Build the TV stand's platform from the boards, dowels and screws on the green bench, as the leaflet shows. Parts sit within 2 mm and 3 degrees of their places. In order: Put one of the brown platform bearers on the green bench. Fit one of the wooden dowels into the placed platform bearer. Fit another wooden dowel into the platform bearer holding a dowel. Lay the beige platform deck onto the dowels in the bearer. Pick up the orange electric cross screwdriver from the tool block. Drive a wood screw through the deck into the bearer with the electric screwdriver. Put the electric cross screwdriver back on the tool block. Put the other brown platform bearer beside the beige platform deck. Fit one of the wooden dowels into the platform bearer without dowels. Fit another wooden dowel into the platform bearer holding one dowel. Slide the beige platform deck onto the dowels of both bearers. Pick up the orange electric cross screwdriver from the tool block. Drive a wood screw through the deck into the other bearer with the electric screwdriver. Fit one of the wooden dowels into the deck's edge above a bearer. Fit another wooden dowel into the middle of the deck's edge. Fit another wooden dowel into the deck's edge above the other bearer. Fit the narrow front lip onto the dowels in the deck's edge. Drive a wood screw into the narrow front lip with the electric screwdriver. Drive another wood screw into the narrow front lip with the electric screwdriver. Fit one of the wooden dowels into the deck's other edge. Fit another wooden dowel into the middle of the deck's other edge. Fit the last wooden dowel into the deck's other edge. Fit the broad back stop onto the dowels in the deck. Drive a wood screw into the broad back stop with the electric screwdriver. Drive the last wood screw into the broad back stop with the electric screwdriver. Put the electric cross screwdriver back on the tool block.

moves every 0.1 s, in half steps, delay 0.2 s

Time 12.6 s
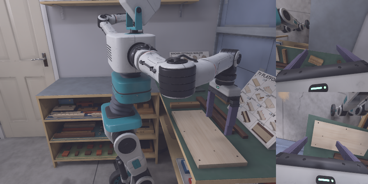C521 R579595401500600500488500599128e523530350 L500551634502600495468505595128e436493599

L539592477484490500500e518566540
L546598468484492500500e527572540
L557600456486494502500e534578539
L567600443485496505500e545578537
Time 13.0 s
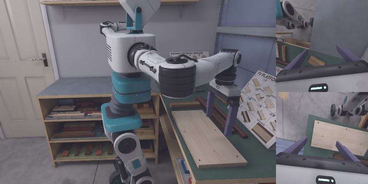C521 R579595401500600500488500599128e523530350 L507570631503599484461516591128e438506607

L575596430485498505500e560576536
L581592417488502505500e567574529
L585584406493506504500e578570523
L586576397495508504500
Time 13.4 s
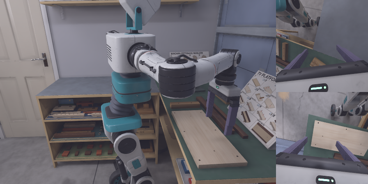C521 R579595401500600500488500599128e523530350 L521592619500596473457525587128e449524615

L585564390497510503500e596554510
L581554386501512502500e598536503
L580542384506514500500e607528495
L570536382507516499500e607524487
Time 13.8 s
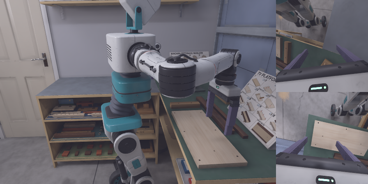C521 R579595401500600500488500599128e523529350 L539608597495595468461527588128e468539619

L561528390509516498500e602512481
L552522395512516495500e600502475
L543516403513516494500e593496470
L535512412513516494500e585492467
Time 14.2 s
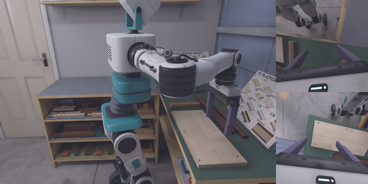C521 R579595401500600500488500599128e523529350 L555617572491596475472522593128e492544617

L530510424515514493500e579486463
L524508432513514491500e569482464
L519506442512514492500e559482465
L515504453512510492500e549482468
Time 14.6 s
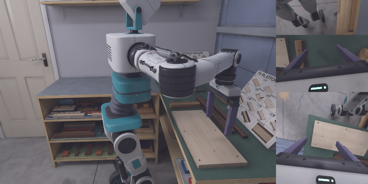C521 R579595401500600500488500599128e523530350 L563620553493599487484512598128e511542609

L513502463509508492500e539484472
L509502471508508493500e529486478
L506502479506506495500e524488479
L502502487505504496500e514494488
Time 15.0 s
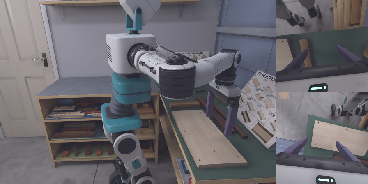C521 R579595401500600500488500599128e523530350 L567621542497600497493503600128e523538602

L502500493e506496495
hold
hold
L508498491500500500491
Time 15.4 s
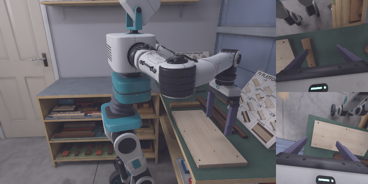C521 R579595401500600500488500599128e523530350 L567621539500600500496500600128e526536599

L517496477500500500470
L527494461
L534494450500500500460
L538498446500500500460
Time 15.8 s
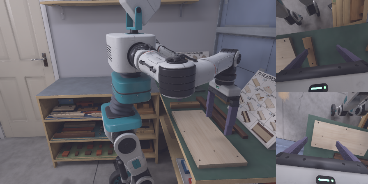C521 R579595401500600500488500599128e523530350 L569621536500600500496500600128e528536597

L538504449500500500463
L529506460
L519504473
L510502487
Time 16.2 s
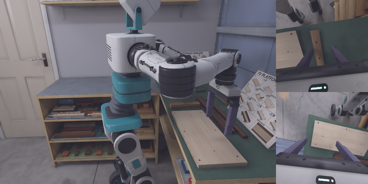C521 R579595401500600500488500599128e523530350 L577620525500600500496500600069e537538587

hold
hold
hold
hold
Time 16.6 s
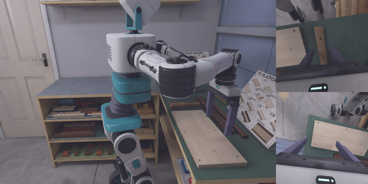C521 R579595401500600500488500599128e523530350 L580621522500600500496500600069e539538583

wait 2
L500516500
L502530499
L502538499e502514493
L502538499e502514493
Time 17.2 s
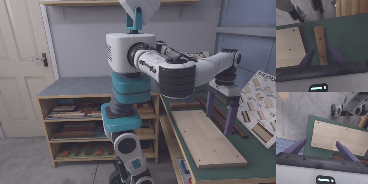C521 R579595401500600500488500599128e523530350 L580623522500600500496500600069e539539583

L500536500e500518494
L500530500e499512498
L500516500e500508497
Le498504501
